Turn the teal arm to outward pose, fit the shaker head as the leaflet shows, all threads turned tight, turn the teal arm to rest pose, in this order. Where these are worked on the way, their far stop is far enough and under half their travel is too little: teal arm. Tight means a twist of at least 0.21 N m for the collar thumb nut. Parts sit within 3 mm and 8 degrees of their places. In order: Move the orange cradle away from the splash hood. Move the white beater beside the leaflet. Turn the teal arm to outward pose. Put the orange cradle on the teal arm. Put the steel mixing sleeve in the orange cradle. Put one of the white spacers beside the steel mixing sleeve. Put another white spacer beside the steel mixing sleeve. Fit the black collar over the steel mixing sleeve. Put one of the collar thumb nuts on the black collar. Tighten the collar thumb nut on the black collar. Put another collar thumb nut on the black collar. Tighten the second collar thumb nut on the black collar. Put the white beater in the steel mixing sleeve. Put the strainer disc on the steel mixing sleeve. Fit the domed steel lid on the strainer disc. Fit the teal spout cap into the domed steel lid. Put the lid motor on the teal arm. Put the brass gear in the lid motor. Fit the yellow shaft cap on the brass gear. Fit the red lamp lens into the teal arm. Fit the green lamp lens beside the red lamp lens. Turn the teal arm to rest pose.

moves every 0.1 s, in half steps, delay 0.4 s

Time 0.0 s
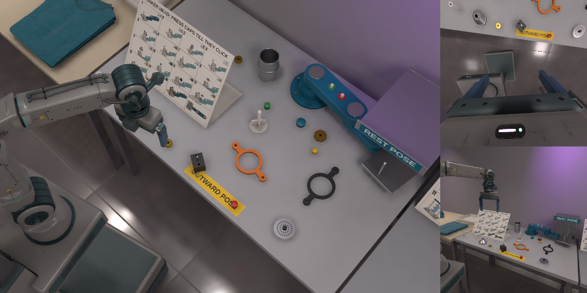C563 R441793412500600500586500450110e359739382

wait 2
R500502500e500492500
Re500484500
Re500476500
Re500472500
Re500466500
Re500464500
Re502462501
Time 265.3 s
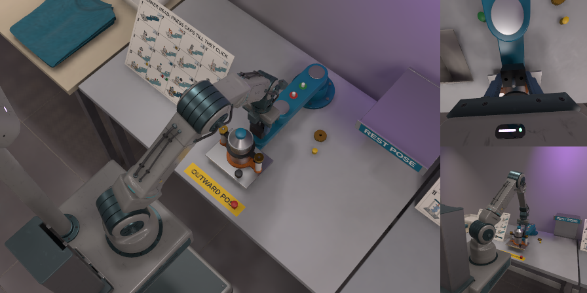C563 R521857453500600500573500432050e483740399

R500508500
R498508499
R498508499
R500508500
R500510500
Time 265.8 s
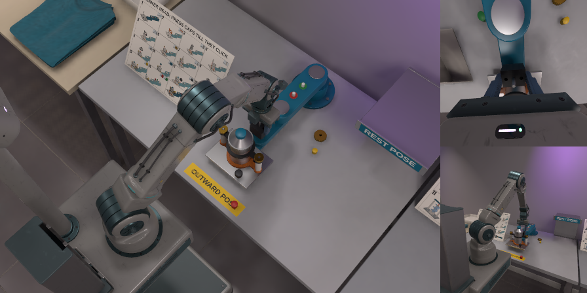C563 R521858453500600500574500433050e483741399

R500510500
R500510500
R500508500
R500508500
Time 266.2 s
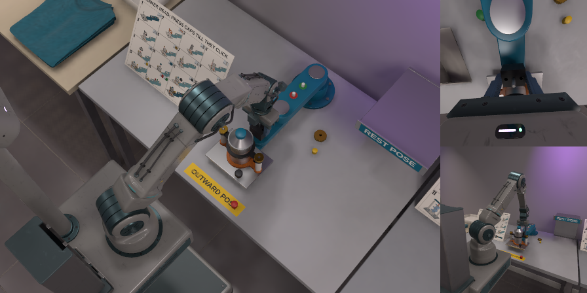C563 R520860453500600500574500433050e484741400

R500510500
R500510500
R500508500
R498506499
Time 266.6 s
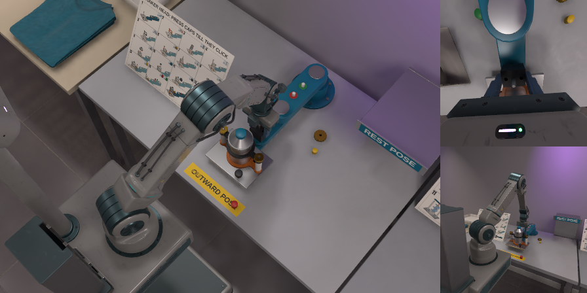C563 R520862453500600500574500433050e485743400

hold
hold
R500500500500500500500
hold
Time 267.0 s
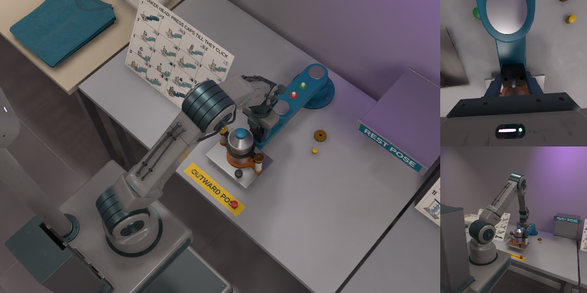C563 R520864453500600500574500433050e486744401

hold
hold
R500500500500500500513
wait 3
R500494500
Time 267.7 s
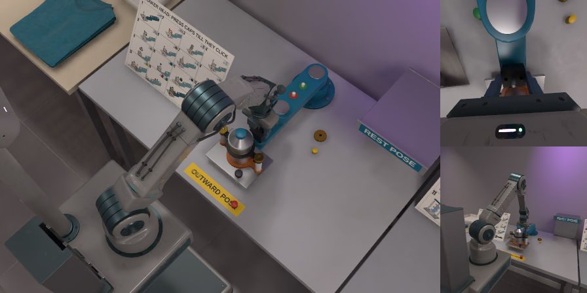C563 R520864453501600500574500433050e485743401

R500482500499500502500
R500468500
R500456500
R500452500
R503456499
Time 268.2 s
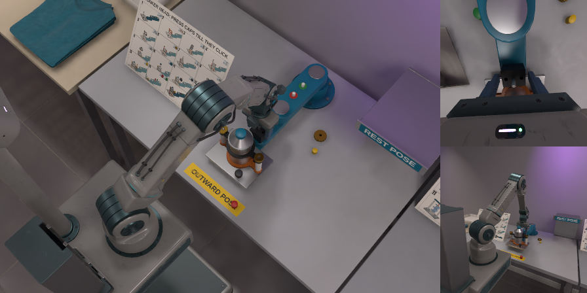C563 R520864453501600500574500433063e485743401

R512464500
R531470503
R555480507
R579502510
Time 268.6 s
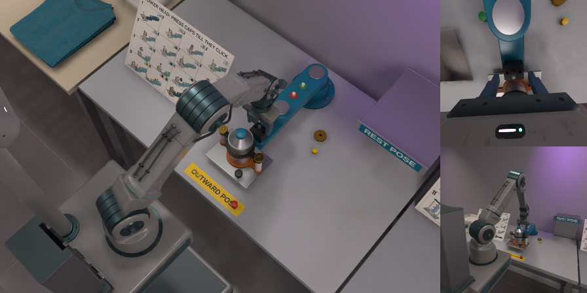C563 R520855453500600500574500433063e482739398

R594518513
R601524513
R602524511
R602526511
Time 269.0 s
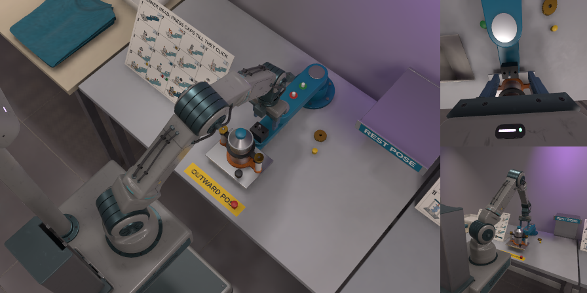C563 R525849453500600500574500433063e483739397

R599530512
R590536513
R576546511
R561558509
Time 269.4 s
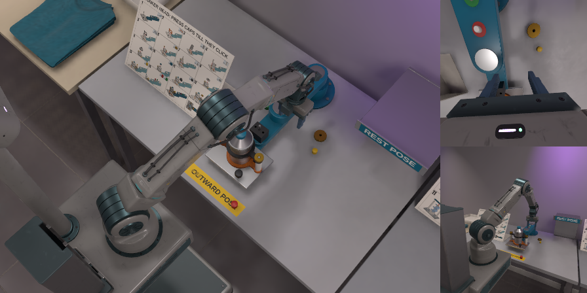C563 R548853457499600499574500433063e495753401

R544566505
R528566504
R515558503501498498500
R506544502
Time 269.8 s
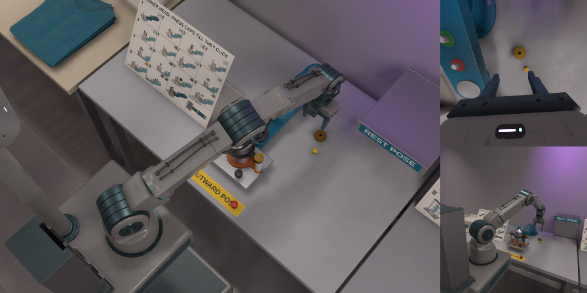C563 R565859459499600500574500433063e505772406

R502528501
hold
hold
R500498500
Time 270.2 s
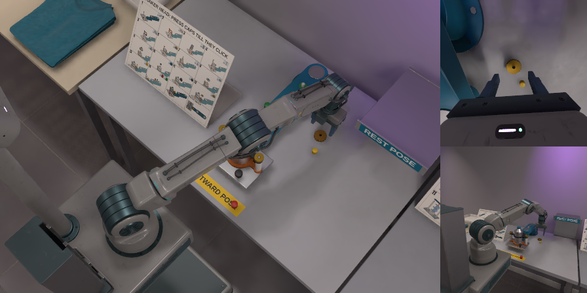C563 R574874460499600500574500433063e509787409

hold
R500504500
R500516500
R500530500
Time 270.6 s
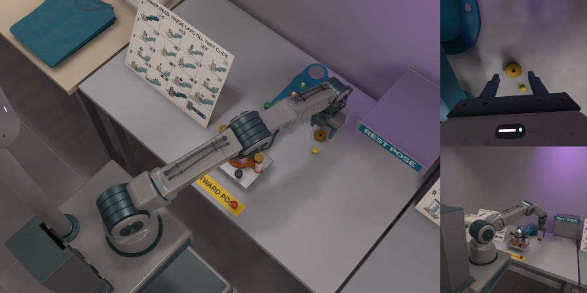C563 R575878461500600500574500433063e509789409

R499540502
R499542502
R500530500
R500518500
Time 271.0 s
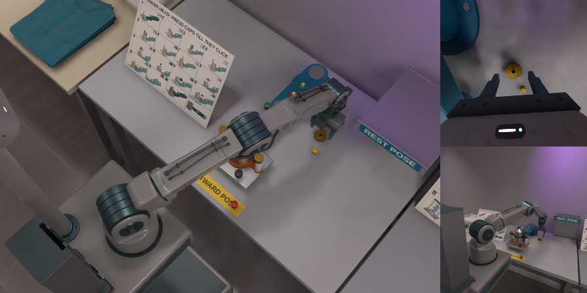C563 R575879460500600500574500433063e510790410

R500506500
hold
hold
R501500498500500500460
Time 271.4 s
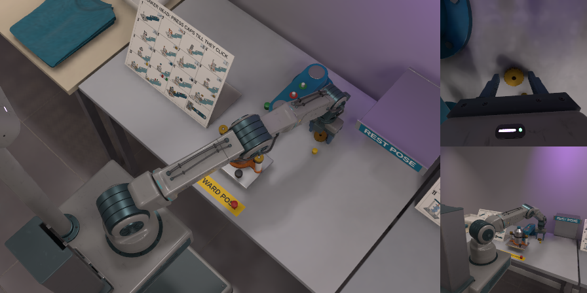C563 R575888461500600500574500433063e510796411

R500500500500500500460
R500500500500500500460
R500500500500500500490
R500500500500500500490
R500500500500500500490
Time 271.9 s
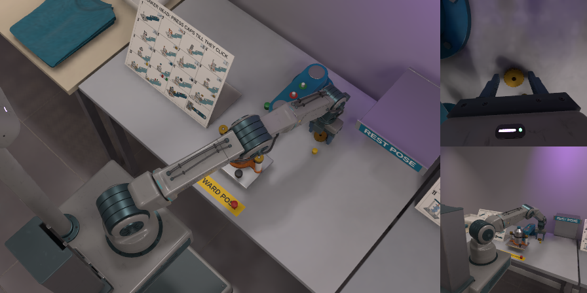C563 R575888461500600500574500433061e510796411

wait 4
R500490500
R500476500
R497456501
R491440499
R479422496e490428482
R464410493e484408478
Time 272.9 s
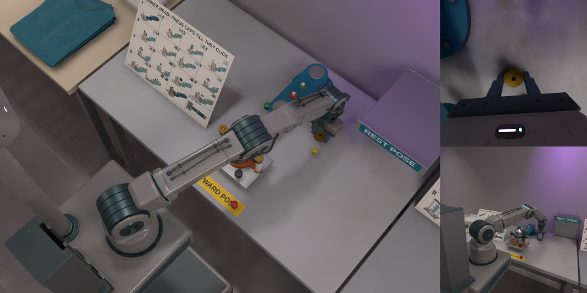C563 R575888461500600500574500433043e510796411

R445410493e470394476
R429420492e462394478
R416434491e456400476
R409444489
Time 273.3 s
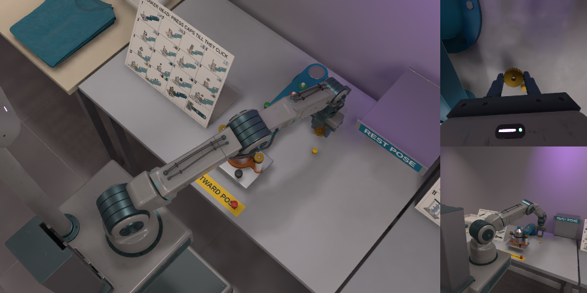C563 R572876460500600500574500433043e509785408

R406448487
R405448489
R405448489
R408452491
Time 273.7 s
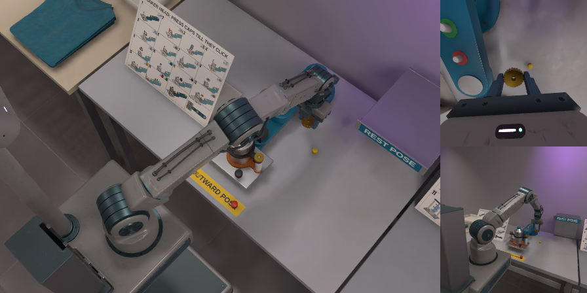C563 R558859459501600500574500433043e501762403

R416466491
R426486493
R447514494499502502500
R469534497
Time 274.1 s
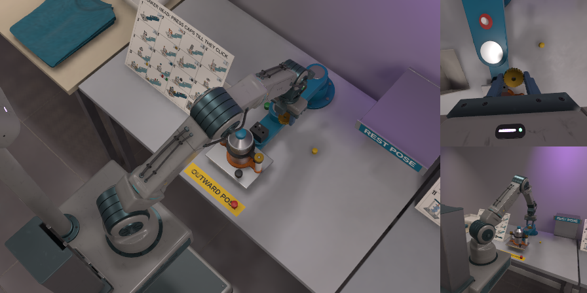C563 R538848456501600500575500433043e488744398

R487536499
R494528498
R498514499
hold
